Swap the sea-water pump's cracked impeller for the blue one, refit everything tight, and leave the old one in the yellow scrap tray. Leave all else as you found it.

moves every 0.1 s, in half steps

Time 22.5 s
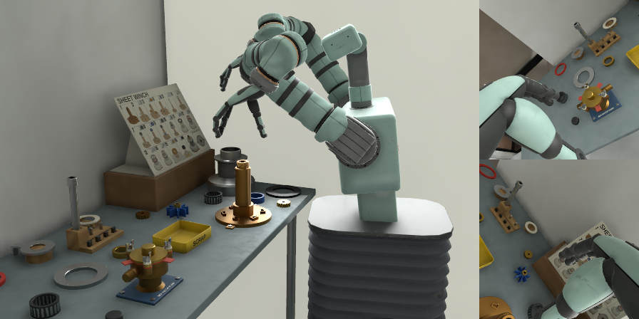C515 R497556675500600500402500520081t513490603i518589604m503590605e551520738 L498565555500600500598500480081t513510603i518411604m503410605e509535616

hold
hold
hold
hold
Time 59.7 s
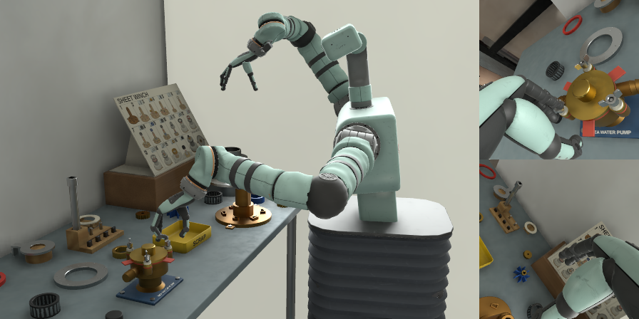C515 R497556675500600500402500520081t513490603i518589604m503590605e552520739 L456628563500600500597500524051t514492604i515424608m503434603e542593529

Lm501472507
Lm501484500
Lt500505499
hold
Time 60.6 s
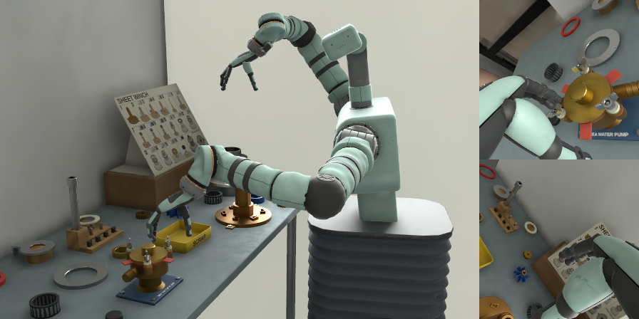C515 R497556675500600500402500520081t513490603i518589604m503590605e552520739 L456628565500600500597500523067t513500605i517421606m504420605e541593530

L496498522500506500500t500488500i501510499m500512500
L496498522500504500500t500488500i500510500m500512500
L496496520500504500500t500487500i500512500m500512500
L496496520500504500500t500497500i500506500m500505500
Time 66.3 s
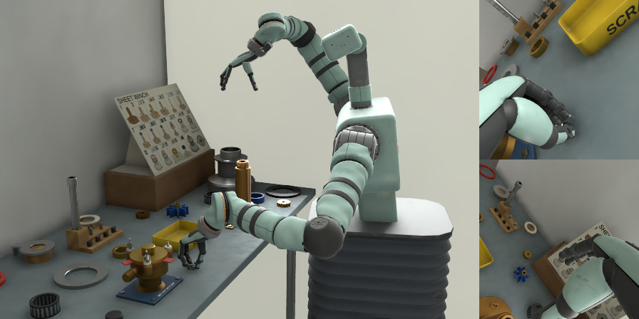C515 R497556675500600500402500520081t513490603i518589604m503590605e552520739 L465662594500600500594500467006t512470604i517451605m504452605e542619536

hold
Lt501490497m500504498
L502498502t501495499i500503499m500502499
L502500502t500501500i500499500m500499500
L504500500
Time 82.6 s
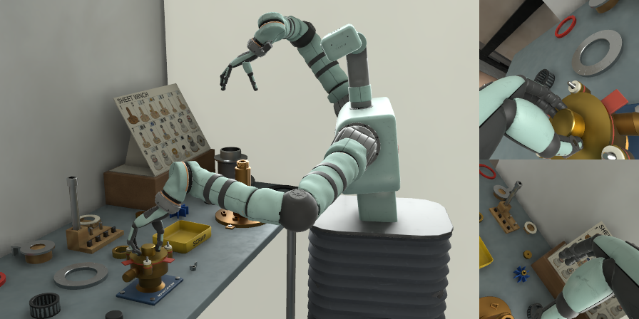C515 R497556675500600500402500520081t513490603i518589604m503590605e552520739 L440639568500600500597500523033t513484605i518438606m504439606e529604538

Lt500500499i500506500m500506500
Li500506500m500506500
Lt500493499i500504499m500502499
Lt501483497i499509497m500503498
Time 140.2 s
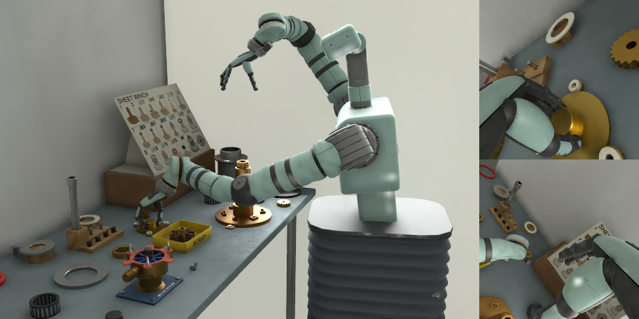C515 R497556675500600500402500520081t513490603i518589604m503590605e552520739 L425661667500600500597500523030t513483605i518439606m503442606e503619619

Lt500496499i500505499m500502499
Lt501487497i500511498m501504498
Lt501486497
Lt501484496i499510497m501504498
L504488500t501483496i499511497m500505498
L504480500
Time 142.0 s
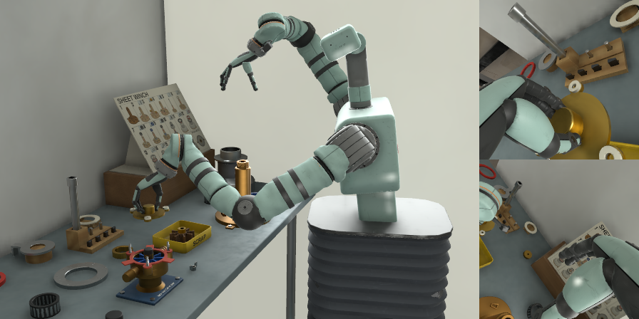C515 R497556675500600500402500520081t513490603i518589604m503590605e552520739 L431635629500600500597500525026t513480604i517441605m503443605e504625590

L518470397e519504433
L518472395500498500500e521502434
L518474395e525498434
L520478395e527496434
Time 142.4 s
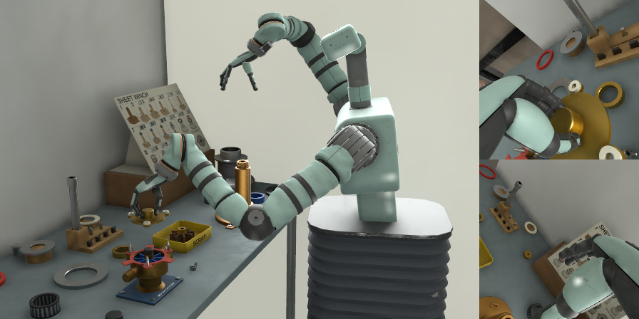C515 R497556675500600500402500520081t513490603i518589604m503590605e552520739 L435630606500600501597500525026t513480604i517441605m503443605e509626575

L520484395498498500500
L520492395
L518494395
L518496399
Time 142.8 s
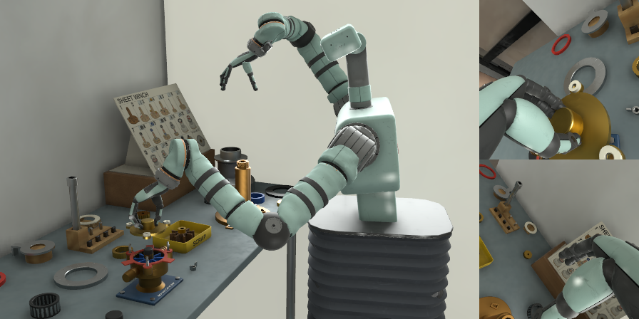C515 R497556675500600500402500520081t513490603i518589604m503590605e552520739 L438629583500600500597500526026t513480604i517441605m503443605e517625560

L517504413498498500500
L515510433
L509504465
L505498492
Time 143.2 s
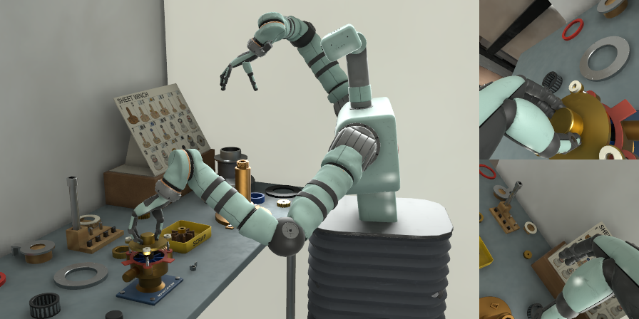C515 R497556675500600500402500520081t513490603i518589604m503590605e552520739 L441632568500600500596500527026t513480604i517441605m503443605e524625553

hold
hold
hold
hold
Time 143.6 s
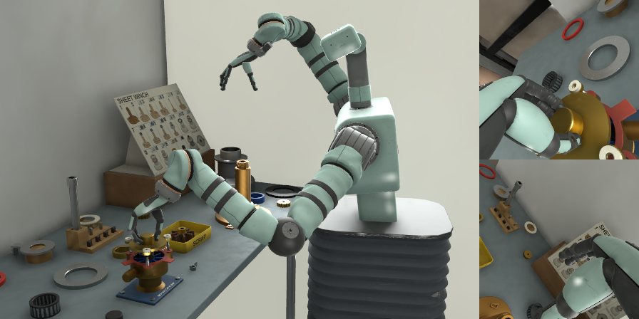C515 R497556675500600500402500520081t513490603i518589604m503590605e552520739 L441632568500600500596500527026t513480604i517441605m503443605e524625553

L504492502
hold
hold
L504492502t501479493
L504492502
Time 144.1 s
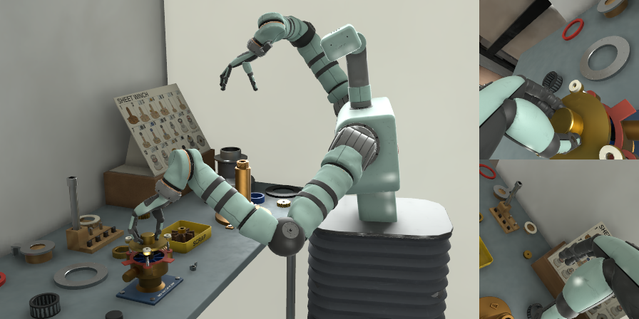C515 R497556675500600500402500520081t513490603i518589604m503590605e552520739 L441632568500600500596500527026t513480604i517441605m503443605e524625553

hold
L504496502502500500500
L504498502506502503500
L504500502506504503500
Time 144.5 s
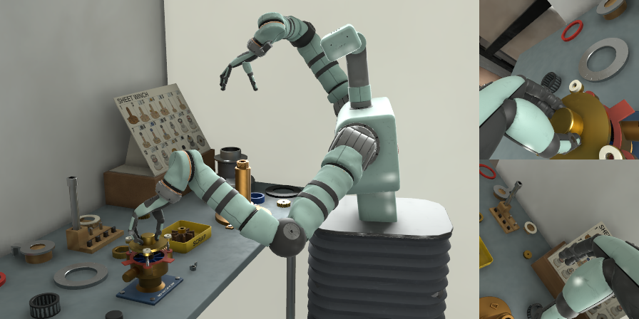C515 R497556675500600500402500520081t513490603i518589604m503590605e552520739 L441632568499600502597500526026t513480604i517441605m503443605e524626553

L504500502
L502498500
hold
hold
hold
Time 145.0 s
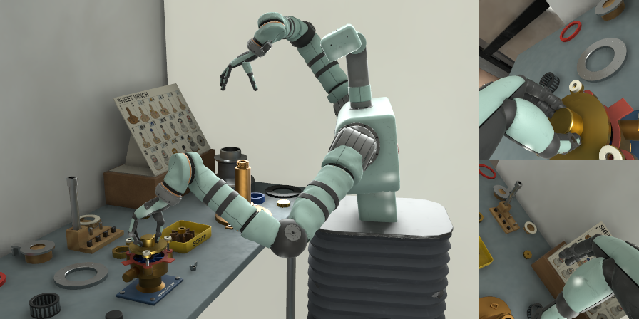C515 R497556675500600500402500520081t513490603i518589604m503590605e552520739 L441633568499600503597500525026t513480604i517441605m503443605e525626553

L504494504500498502500
L504496504500498504500
L504498502
L504498500
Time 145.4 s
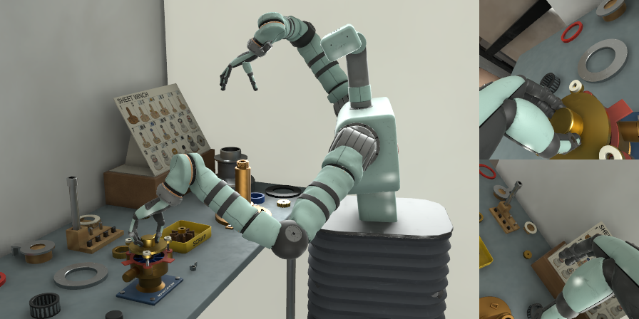C515 R497556675500600500402500520081t513490603i518589604m503590605e552520739 L441634568497600503597502526026t513480604i517441605m503443605e526627553

L504498500
L502500502
hold
hold
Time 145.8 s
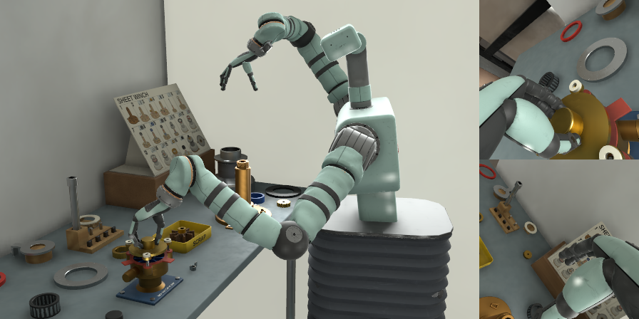C515 R497556675500600500402500520081t513490603i518589604m503590605e552520739 L440635568497600503597502526026t513480604i517441605m503443605e526628553

hold
L504496500
L504498500
L504502502
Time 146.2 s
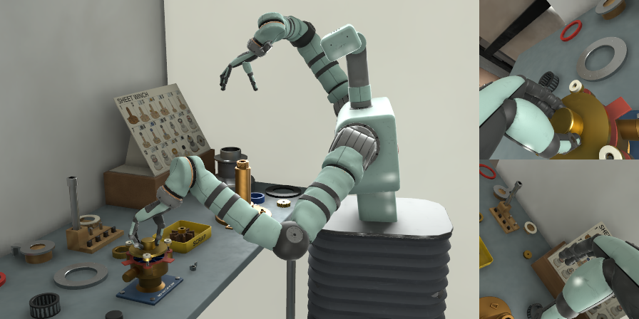C515 R497556675500600500402500520081t513490603i518589604m503590605e552520739 L441635568497600503597502526026t513480604i517441605m503443605e526628553

L504504502
L504508502
L502510502
L502506502
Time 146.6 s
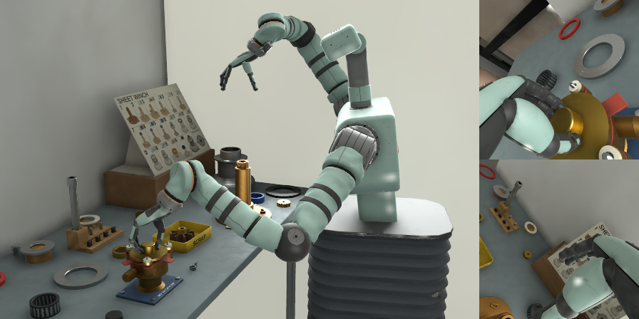C515 R497556675500600500402500520081t513490603i518589604m503590605e552520739 L441638568497600503597502526026t513480604i517441605m503443605e527629553

L504502502t500479494i500516495
L504498502
hold
hold
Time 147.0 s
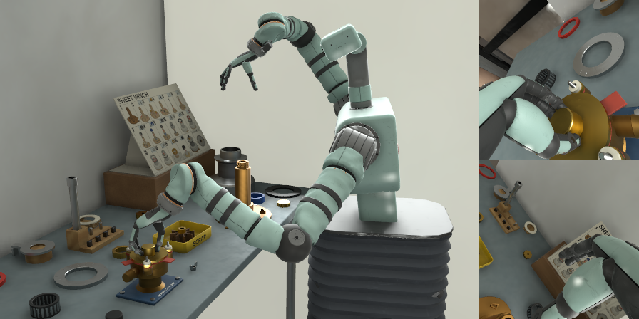C515 R497556675500600500402500520081t513490603i518589604m503590605e552520739 L441639568497600503597502526026t512481604i518441605m503443605e528630553

Lt500489498i499508498m501504499
Lt501500500i499500500m500500501
Lt500501500i500499500m500499500
Lt500501500i500499500m500498500
L504490502t500501500i500498500
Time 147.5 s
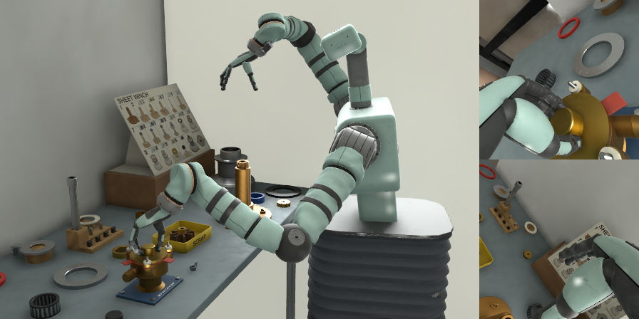C515 R497556675500600500402500520081t513490603i518589604m503590605e552520739 L441639568497600503597502526030t513483604i518439606m503441606e527630553

L504484502t500502500i500498500m500497500
L502470500t500506500i500493500m500492499
L502458504t500505500i500495500
L502454522500510500500m501496500
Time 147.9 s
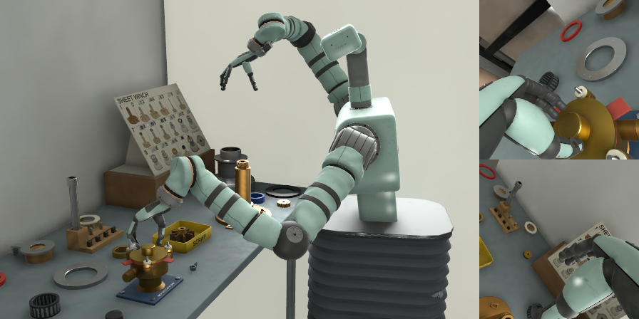C515 R497556675500600500402500520081t513490603i518589604m503590605e552520739 L441634569497600503597502526041t512487604i518434606m503434605e526627553

L502458544498520500500
L499474570498526500500
L499492588498528498500e473506533
L499512590500530498500e478516538
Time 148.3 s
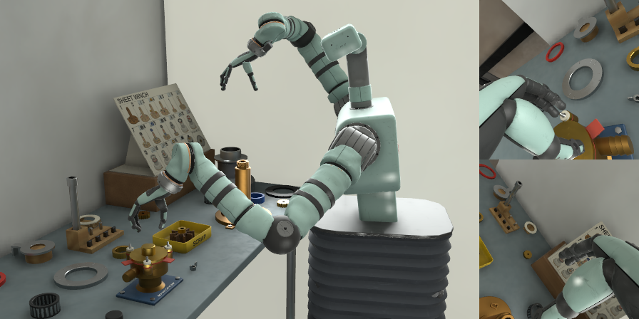C515 R497556675500600500402500520081t513490603i518589604m503590605e552520739 L440629582498600502600501508042t512488604i518433606m504433605e520626557

L500530586500530500500e488522537
L501550576498530500500
L502564564498530500500
L500572558500528500500
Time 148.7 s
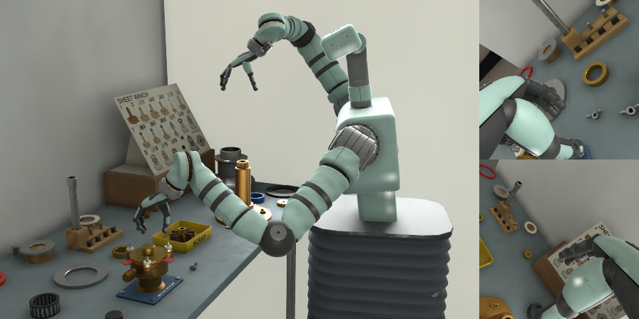C515 R497556675500600500402500520081t513490603i518589604m503590605e552520738 L440640599500600501599500485042t512488604i518433606m504433605e520631564

L501572556500528500500
L501566552500526500500
L502552544500520500500
L504528524500512500500
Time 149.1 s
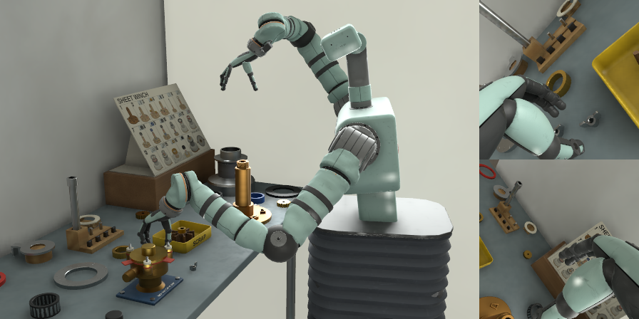C515 R497556675500600500402500520081t513490603i518589604m503590605e552520738 L439655610500600500594500467042t512488604i518433606m504433605e521637569

hold
L502496500
hold
L502498502t500496500i500503500m500503500
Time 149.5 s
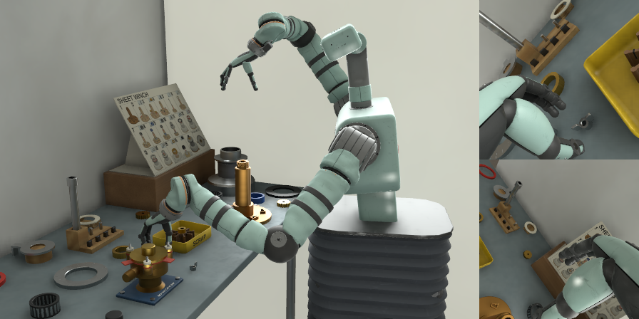C515 R497556675500600500402500520081t513490603i518589604m503590605e552520739 L440656611500600500594500465042t512488604i518433606m504433605e522637569

L505510513500504500500t500494500i500505500m500505500
L508522521500510500500i500505500m500505500
L506524517500512500500t500495500i500506500m500505500
L503520506500510502500t500496500i500506500m500505500
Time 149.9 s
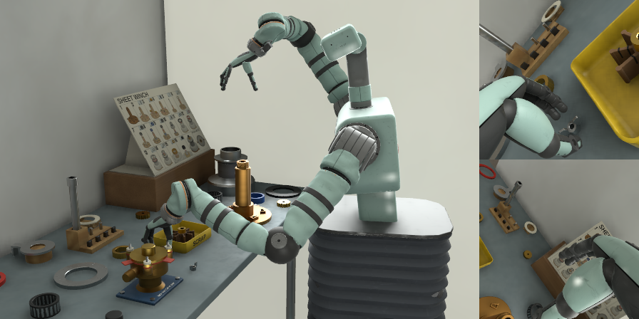C515 R497556675500600500402500520081t513490603i518589604m503590605e552520739 L440661614500600500591500459031t513482604i518439606m504439605e522638570

L502514500t500496500i500506500m500505500
L502506500500502500500t500496500i500506500m500505500
Lt500496500i500506500m500505500
Lt500496500i500506500m500505500
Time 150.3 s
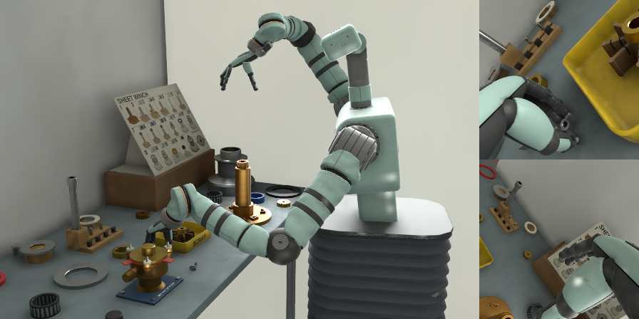C515 R497556675500600500402500520081t513490603i518589604m503590605e552520739 L440663614500600500590500457020t513478605i518446606m504445606e523639570

Lt500496500i500507500m500506500
Lt500496500i500507500m500506500
Lt500495500i500507500m500506500
Lt500495500i500507499m500506500
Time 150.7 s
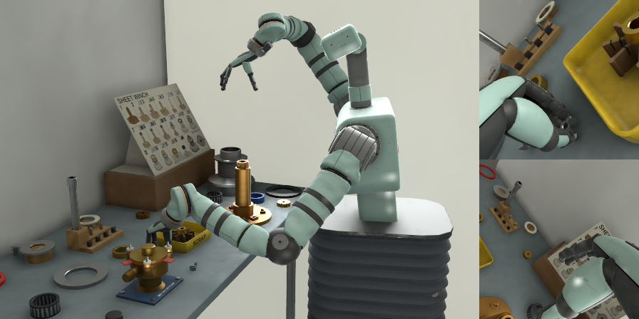C515 R497556675500600500402500520081t513490603i518589604m503590605e552520739 L440663614500600500590500457009t513474605i518453606m504452606e523639570

Lt500499500i499503499m500502500
Lt500494498i499505498m500501498
Lt501489497i499506498m500502498
Lt502486496i499508497m500503498
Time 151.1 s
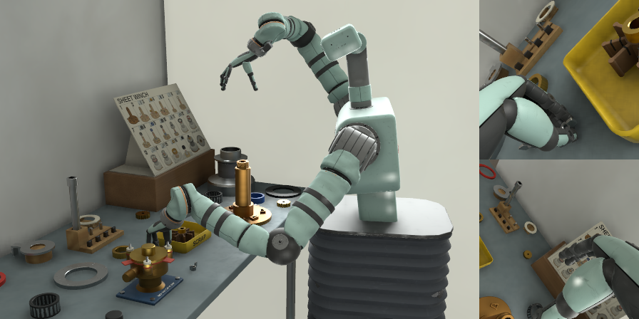C515 R497556675500600500402500520081t513490603i518589604m503590605e552520739 L440663614500600500590500457007t512473605i518455606m504453605e523639570

Lt502488496
Lt502488496i499509497m500505498
L502490502
L502480502t500492498i500506498m500504499
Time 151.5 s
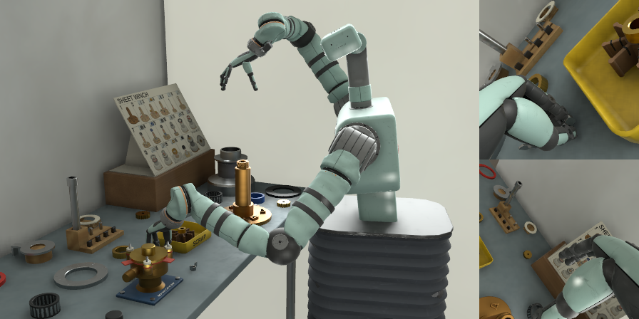C515 R497556675500600500402500520081t513490603i518589604m503590605e552520739 L440663614500600500590500457005t513472604i518456606m503453605e523639570

L502472500
L502464496
L504450480500504500500m501504498
L506436460500508500500e490474475
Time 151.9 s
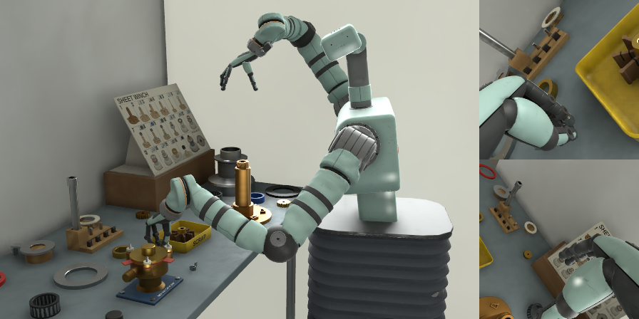C515 R497556675500600500402500520081t513490603i518589604m503590605e552520739 L440655612500600500590500456005t513472605i518457606m503453606e521636568

L505422446500512500500e489466469
L504414440500512500500
L504412438500512500500t501489497i499506498m500505498
L504418436500512500500t501488496
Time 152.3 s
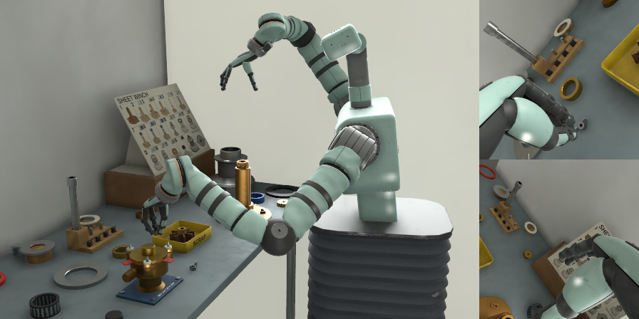C515 R497556675500600500402500520081t513490603i518589604m503590605e552520739 L441638599500600500586501448005t513472605i518457606m504453606e519627559

L505436424498514500500t501490497
L507458410498514498500t501492498i499505498e507468467
L508478400500512498500t501491497e513480473
L506492398500512500500t501490497i499506498m500505497e514484475
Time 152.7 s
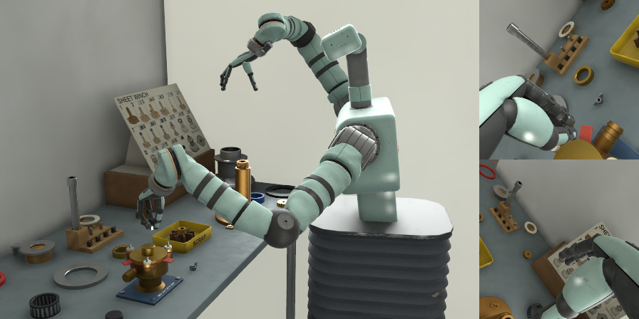C515 R497556675500600500402500520081t513490603i518589604m503590605e552520739 L442628580500600500580500440005t513472605i518457606m503453606e521620551

L506496398500512500500t501489496i499507497e512482477
L508500400498512500500t501488496m500506497e508482483
L506514420498512500500
L505528448498510500500m501505498
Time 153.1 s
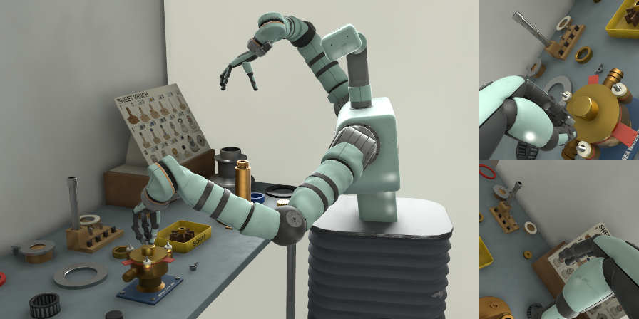C515 R497556675500600500402500520081t513490603i518589604m503590605e552520739 L442630558500600501574500432004t513472604i518457606m503453605e523616547

L504522476
L503506494
hold
Lt500492498i499504499m500505498
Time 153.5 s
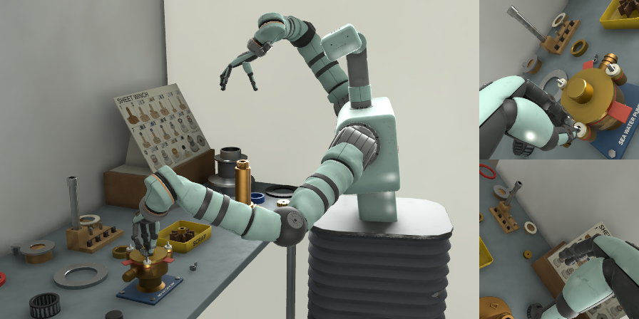C515 R497556675500600500402500520081t513490603i518589604m503590605e552520739 L442633555500600500572500431005t513472604i518457606m504453606e524617547

hold
L502500504i500505498
L501504508i500506498
L503508508
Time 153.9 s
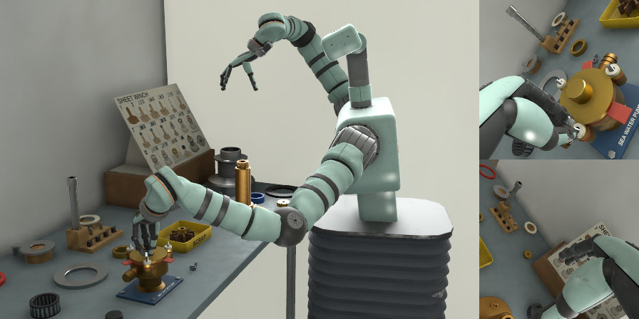C515 R497556675500600500402500520081t513490603i518589604m503590605e552520739 L442634556500600500572500431005t513472605i518457606m503453606e524617547

L504508504
L502508500
L502508500
hold
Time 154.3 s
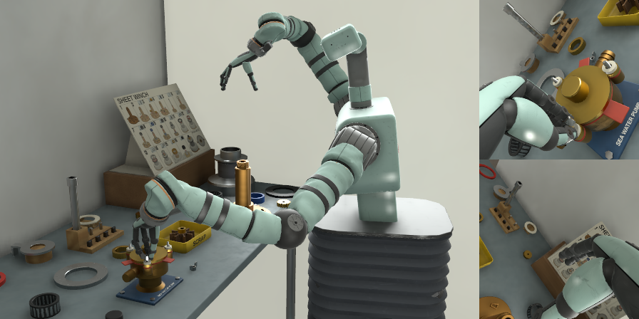C515 R497556675500600500402500520081t513490603i518589604m503590605e552520739 L442637556500600500572500431005t513473605i518457606m503453606e524619548

L504498502
hold
hold
Lt500495499i500502499m500502499
L504494502t500499500i500499500m500501500
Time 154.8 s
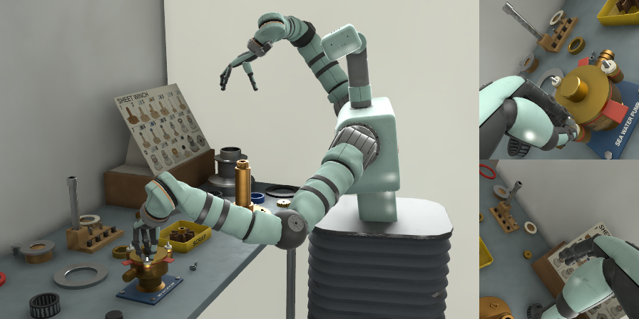C515 R497556675500600500402500520081t513490603i518589604m503590605e552520739 L442637556500600500572500431006t512473605i518457606m503453606e524619548

Lt500501500m500499500
Lt500502500i500499500m500498500
L502490502t500502500i500498500m500498500
L502484500t500503500i500497500m500497500
L504470500t500507500i500488500m500492500
